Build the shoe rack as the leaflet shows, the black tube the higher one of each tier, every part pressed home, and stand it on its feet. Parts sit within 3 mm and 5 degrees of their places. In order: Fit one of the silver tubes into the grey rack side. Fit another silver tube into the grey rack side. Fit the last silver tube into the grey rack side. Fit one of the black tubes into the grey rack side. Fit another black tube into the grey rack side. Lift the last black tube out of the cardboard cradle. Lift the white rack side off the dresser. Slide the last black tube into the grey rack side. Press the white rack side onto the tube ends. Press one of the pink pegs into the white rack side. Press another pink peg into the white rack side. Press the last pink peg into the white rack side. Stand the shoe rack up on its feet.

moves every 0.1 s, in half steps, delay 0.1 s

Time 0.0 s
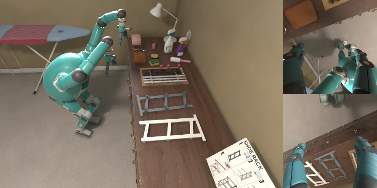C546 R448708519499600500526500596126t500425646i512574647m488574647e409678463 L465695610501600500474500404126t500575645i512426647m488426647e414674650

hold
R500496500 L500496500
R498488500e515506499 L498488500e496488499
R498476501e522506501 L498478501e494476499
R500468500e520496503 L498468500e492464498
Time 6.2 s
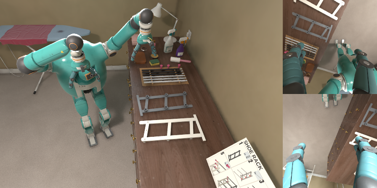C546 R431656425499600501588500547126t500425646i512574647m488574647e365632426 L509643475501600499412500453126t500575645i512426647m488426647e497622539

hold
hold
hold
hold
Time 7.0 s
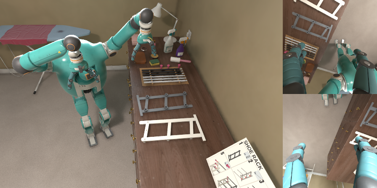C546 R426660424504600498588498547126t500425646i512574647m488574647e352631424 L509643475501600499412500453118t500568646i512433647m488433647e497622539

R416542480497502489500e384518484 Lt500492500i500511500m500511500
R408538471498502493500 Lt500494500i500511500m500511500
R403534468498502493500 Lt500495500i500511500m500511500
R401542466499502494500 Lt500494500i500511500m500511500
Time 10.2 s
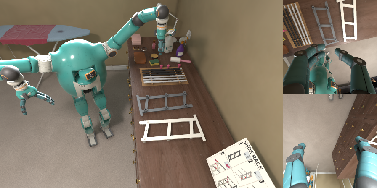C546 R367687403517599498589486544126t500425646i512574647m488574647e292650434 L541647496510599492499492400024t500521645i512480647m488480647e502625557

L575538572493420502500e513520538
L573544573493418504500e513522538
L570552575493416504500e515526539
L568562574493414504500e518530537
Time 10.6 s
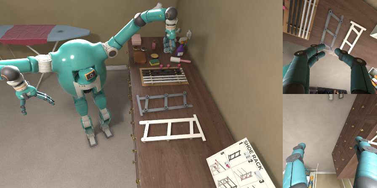C546 R367686403517599497589486544126t500425646i512574647m488574647e291650434 L558655511511599492557487419024t500521645i512480647m488480647e505630566

L564570573494414507500e519534533
L559576572496416507500e518534529
L553582569498416508500e516536527
L546590563500418508500e518538521
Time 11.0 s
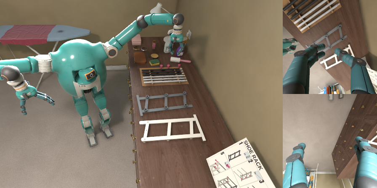C546 R367686403517599498589486544126t500425646i512574647m488574647e292650434 L572671527510599495595489470024t500521645i512480647m488480647e510638572

L539594559502420507500e520540519
L532598553504422507500e519540515
L528600546507424506500e520540509
L523600541509428506500e517540504
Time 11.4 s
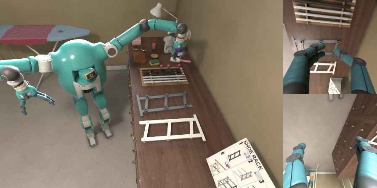C546 R367686403517599498589486544126t500425646i512574647m488574647e291650434 L580693540505600501595495529024t500521645i512480647m488480647e514647576

L516596535509432504500e518538500
L512596528510436502500e519540498
L507588520512440501500
L504584517515442499500
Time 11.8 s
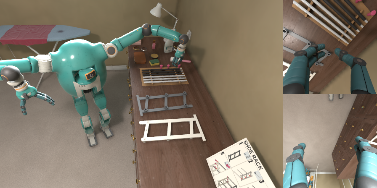C546 R367686403517599498589486544126t500425646i512574647m488574647e292650433 L584714546499600508570495572024t500521645i512480647m488480647e518655575

L502580517515448497500
L499576512515452497500
L498566508514456495500e514522485
L499560506514460493500e511514482
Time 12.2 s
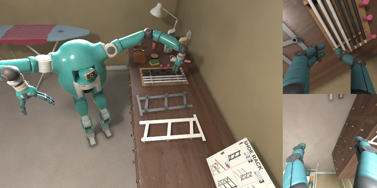C546 R367686403517599497589486544126t500425646i512574647m488574647e291650434 L584731550495598518538485591024t500521645i512480647m488480647e521662572

L499554504515462491500
L495552503514466493500
R500498500 L497540503512470493500
L500534502510476492500
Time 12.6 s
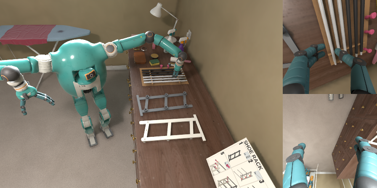C546 R367686403517599498589486544126t500425646i512574647m488574647e292650434 L584742550495596526511474596024t500521645i512480647m488480647e524666568

L500526502510480492500e505508487
L500522500508482494500e506502485
L500518498506486493500e505502489
L500514502505490495500e504502493
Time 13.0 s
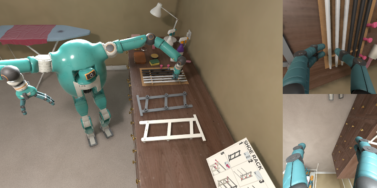C546 R367686403517599497589486544126t500425646i512574647m488574647e291649434 L584747550495595532495468595024t500521645i512480647m488480647e525667566

L498512501505492497500
hold
L500500500
hold
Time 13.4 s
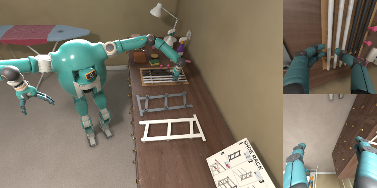C546 R367686403517599497589486544126t500425646i512574647m488574647e291650434 L584749551496594534490466593024t500521645i512480647m488480647e525668565

hold
L501512504
L502526509
L501540513500498500500
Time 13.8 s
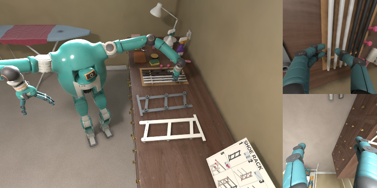C546 R367686403517599498589486544126t500425646i512574647m488574647e291650434 L584752552496594534490466593024t500521645i512480647m488480647e525669564

L503548515500498498500
L500548516
L500544518
L499534514
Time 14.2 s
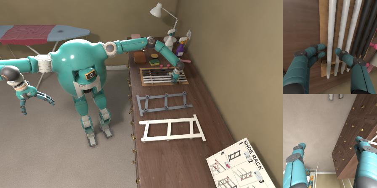C546 R367686403517599498589486544126t500425646i512574647m488574647e291650434 L584762555496594534489466593024t500521645i512480647m488480647e526673563

L500524508
L499512504
hold
L500500500
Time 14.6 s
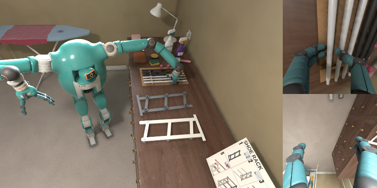C546 R367686403517599498589486544126t500425646i512574647m488574647e291650434 L584765556496594534489466593024t500521645i512480647m488480647e526675563

hold
Lt500496500i500504500m500504500
Lt500495500i500505500m500505500
Li500505500m500505500
Lt500495500i500505500m500505500
Lt500495500i500505500m500505500
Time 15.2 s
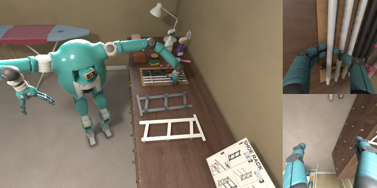C546 R367686403517599498589486544126t500425646i512574647m488574647e291650434 L584765556496594534489466593015t500517645i512484647m488484647e526675563

Lt500500501i500503500m500503500
Lt500486493i500512495m500512495
Lt500471483i500523488m500523488
L500498502t500462472i500531482m500531482
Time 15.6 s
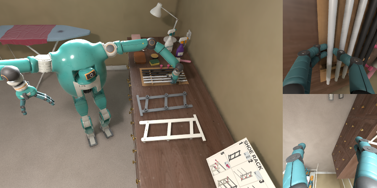C546 R367686403517599498589486544126t500425646i512574647m488574647e292650434 L584765556496594534489466593010t500514645i512487646m488487646e526675563

L500478500t500463474
L500456498i500531483m500531483
L502442492494496501500i500531482
L501436486487490501500m500531482
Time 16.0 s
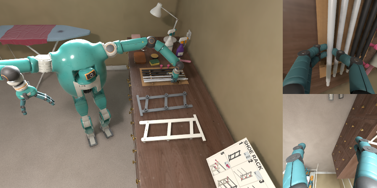C546 R367686403517599498589486544126t500425646i512574647m488574647e292650434 L584758555496595532488467594008t500513644i512487646m488487646e525670565

L504444476481484502500
L504458468475478502500
L504464466471476501500
L504464466471478501500
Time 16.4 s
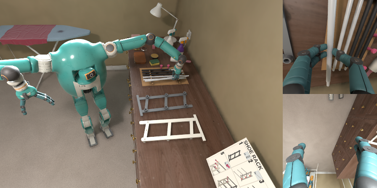C546 R367686403517599498589486544126t500425646i512574647m488574647e292650434 L585747549491599514474484595008t500513644i512487646m488487646e524666568

L504464466471476501500
L502466466471476501500
L504468468473476502500
L504468466472478504500
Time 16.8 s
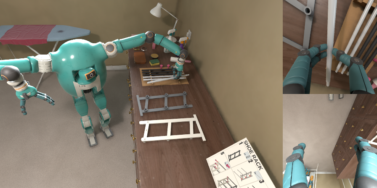C546 R367686403517599498589486544126t500425646i512574647m488574647e292650434 L585740541490599492457503590008t500513644i512487646m488487646e523664570

L502470466470478503500
L502472467470478503500
L501474469472478505500
L501478471471478507500
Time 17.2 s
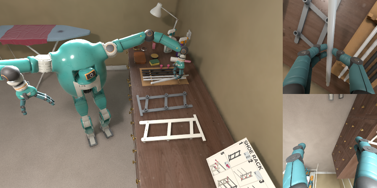C546 R367686403517599498589486544126t500425646i512574647m488574647e291650434 L585734533490594469443520579008t500513644i512487646m488487646e522662572

L498482473471478509500
L498486473470480511500
L499488469472482514500
L499488463471482516500
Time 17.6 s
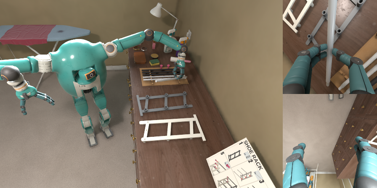C546 R367686403517599498589486544126t500425646i512574647m488574647e291650434 L585730526489584448430530564008t500513644i512487646m488487646e521662573

L500486457471482518500t500465476i500532482
L501482453471482518500
L501478445473482516500
L502478441473482516500
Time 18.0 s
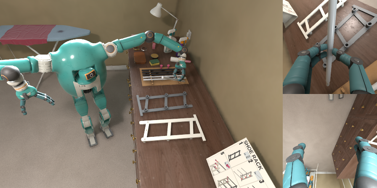C546 R367686403517599498589486544126t500425646i512574647m488574647e291650434 L585726515487570430418532547008t500513644i512487646m488487646e522665571

L505478439471482516500
L506480442471482516500
L509484445471482516500
L512488449473480516500
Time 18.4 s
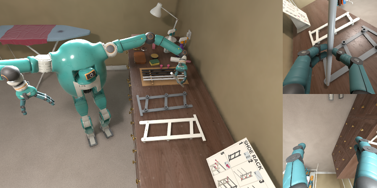C546 R367686403517599498589486544126t500425646i512574647m488574647e291650434 L587720501490550414408528527008t500513644i512487646m488487646e524668570

L517494457473480516500
L520498462472480514500e505518487
L525502467472478514500e508520483
L528506470474478514500
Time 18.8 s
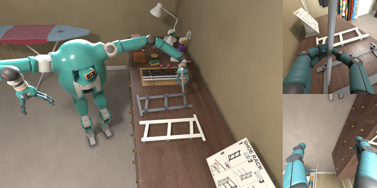C546 R367687403517599498589486544126t500425646i512574647m488574647e292650434 L591720493498533406403521509008t500513644i512487646m488487646e525672567

L530508477474478512500
L532514479474478512500
L533514481474478512500
L531514483474478512500
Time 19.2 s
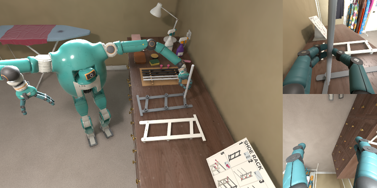C546 R367686403517599498589486544126t500425646i512574647m488574647e291650434 L599722487513513402401510488008t500513644i512487646m488487646e527680563

L528512486477480511500
L524512487482482508500
L517508490486486507500
L512506493490490506500
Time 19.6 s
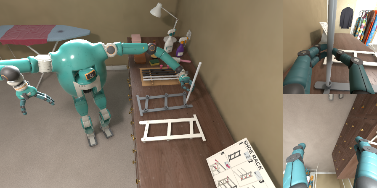C546 R367686403517599498589486544126t500425646i512574647m488574647e291650434 L603724485523502403403501477008t500513644i512487646m488487646e527687561

L507504496
hold
hold
hold
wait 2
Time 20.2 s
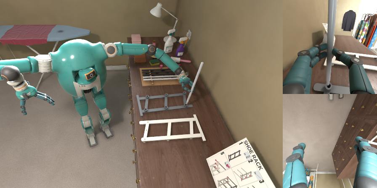C546 R367686403517599498589486544126t500425646i512574647m488574647e292650434 L604724484525501403403500475008t500513644i512487646m488487646e527688560

L498504500498500500500
L494508499496500499500
L494510499
L496510499498500500500
L498512500t500465477i500532481m500532481
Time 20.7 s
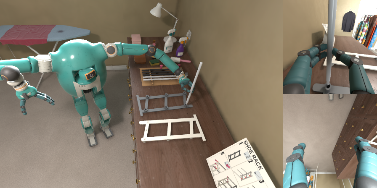C546 R367686403517599498589486544126t500425646i512574647m488574647e292650434 L603726484525499403403500475008t500513644i512487646m488487646e527689560

L500512500
L502510500
L500510500
L498512500
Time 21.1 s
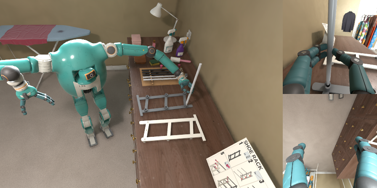C546 R367686403517599498589486544126t500425646i512574647m488574647e292650434 L604728484525498403403500475008t500513644i512487646m488487646e527692559

L500512500
L500512500
L500510500
L500510500
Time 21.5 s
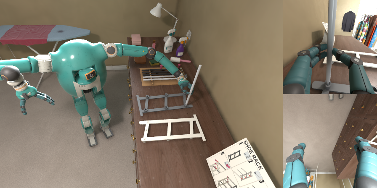C546 R367686403517599498589486544126t500425646i512574647m488574647e292650434 L603731484525498403403500475008t500513644i512487646m488487646e527694558

L500512500
L500512500
L500512500
L500512500
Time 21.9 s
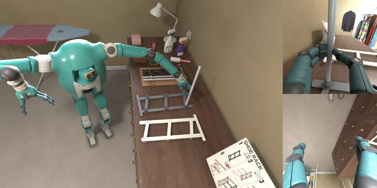C546 R367686403517599497589486544126t500425646i512574647m488574647e291650434 L603733484525498403403500475008t500513644i512487646m488487646e526696557

L500516500
L500522500
L500526500
L500530500
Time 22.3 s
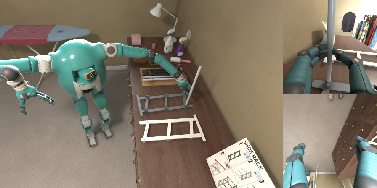C546 R367687403517599498589486544126t500425646i512574647m488574647e292650434 L604733484525497403403500475008t500513644i512487646m488487646e526698556

L500534500
R504500499 L504504499500500500500t500464475i500531483m500531483
hold
hold
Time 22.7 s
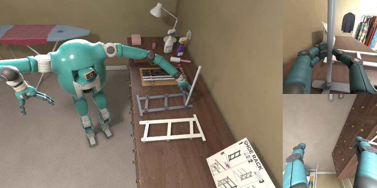C546 R367687403517599498589486544126t500425646i512574647m488574647e292650433 L604733484525496403403500475008t500513644i512487646m488487646e526699556

hold
hold
hold
hold
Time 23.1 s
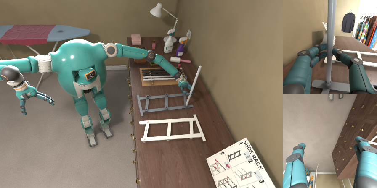C546 R367687403517599497589486544126t500425646i512574647m488574647e291650434 L604733484525496403403501474008t500513644i512487646m488487646e526699556

L498504500
L498502500
hold
L500500500
hold
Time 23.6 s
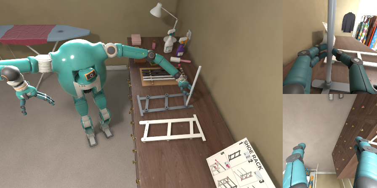C546 R367686403517599497589486544126t500425646i512574647m488574647e291650434 L604733484525496403403500475009t500513644i512487647m488487646e526699556

hold
Lt500480490i500517493m500517493
Lt500501500i500501500m500501500
Lt500501500i500499500m500499500
Lt500502500i500497500m500498500
Lt500502499i500497499m500497499
Lt500503500i500496500m500496500
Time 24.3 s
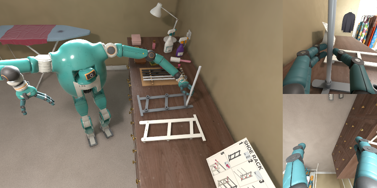C546 R367686403517599497589486544126t500425646i512574647m488574647e291650434 L604733484525496403403500475015t500516644i512484647m488484647e526699556

Lt500503500i500497500m500497500
Li500497500m500497500
L496500509t500502501
L491502529t500502501
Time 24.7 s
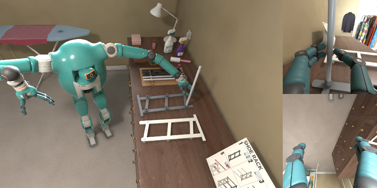C546 R367687403517599498589486544126t500425646i512574647m488574647e291650434 L604733485525496403403500475021t500519645i512481647m488481646e526698557

L486502548502502499500m500499500
L479504559509506496500
L475504552516512494500t500501500
L475506533521518491500
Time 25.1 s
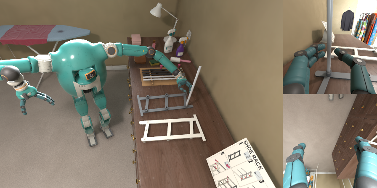C546 R367686403517599497589486544126t500425646i512574647m488574647e291650434 L600734496521502402402505479023t500520645i512480647m488480646e526693565

L476508521525522490500
L475510517528522488500
L477508519528522488500
L476508521527522490500
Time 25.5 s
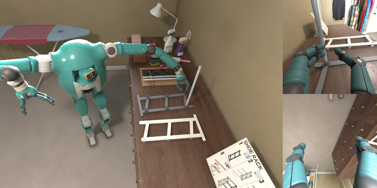C546 R367687403517599498589486544126t500425646i512574647m488574647e291650434 L594737500506520402401516497024t500521645i512480647m488480646e526688565

L478506521528522488500
L478506523528522488500
L478508523527524490500
L479506526525524490500
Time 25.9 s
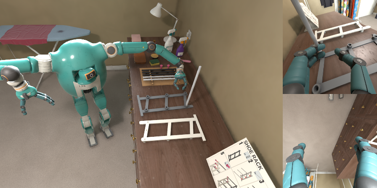C546 R367687403517599497589486544126t500425646i512574647m488574647e291650434 L589739506493539408404523517024t500521645i512480647m488480646e526684565

L479506528526524488500
L480504530525524490500
L480506532525524490500
L482508533525526490500
